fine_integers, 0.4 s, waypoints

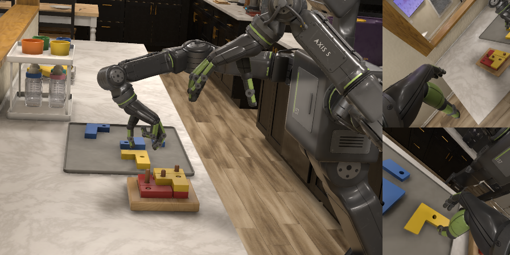R 500 -188 986, 0 1 -100, -100 0 0, 49, tips 15 15 124, 24 79 125, 6 79 125, -10 40 65, -21 39 59. L 402 348 1263, 0 -1 -100, -96 29 0, 96, tips 15 12 123, 21 -106 124, 4 -106 125, -13 -107 122, -28 -104 102. Base. Camera 687 1575 1555, -17 -95 -28, -98 15 9
49996,-18850,98575,-22188,22150,22,4929,1483,1455,12408,2403,7870,12533,631,7898,12532,-956,4013,6543,-2134,3945,5919,40244,34784,126340,18657,-25224,55,9600,1506,1200,12308,2109,-10564,12424,399,-10618,12530,-1253,-10691,12154,-2814,-10436,10222,0,0,0

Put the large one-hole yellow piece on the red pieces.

50138,-18761,94782,-22192,22135,-58,4950,1498,1435,12408,2401,7888,12534,629,7904,12529,-957,4018,6482,-2159,3891,5953,40265,34768,126459,18657,-25243,69,9600,1506,1200,12308,2109,-10564,12424,399,-10618,12530,-1253,-10691,12154,-2814,-10436,10222,13,9,1
